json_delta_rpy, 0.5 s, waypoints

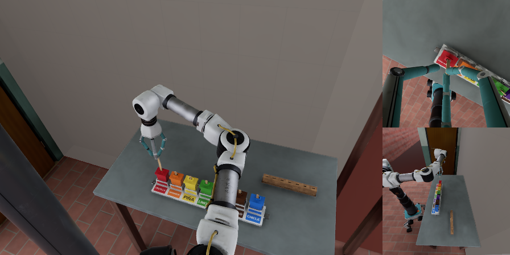R 594 -26 216, -1 3 -100, -42 -91 -3, 10, tips 0 -22 200, 5 3 199, -5 3 199. Base. Camera -189 -214 1131, 71 2 -70, -6 -99 -8

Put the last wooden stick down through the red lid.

{"arm": {"position": {"x": -0.4, "y": -0.5, "z": -60.4}, "grip": 0.06, "thumb": {"thumb_x": 0.0, "thumb_y": 0.2, "thumb_z": -0.3}, "index": {"index_x": -11.7, "index_y": -0.7, "index_z": -4.0}, "middle": {"middle_x": 11.7, "middle_y": -0.9, "middle_z": -4.1}}, "base": {"forward": 0.0, "left": -0.1, "turn_left": 0.0}}
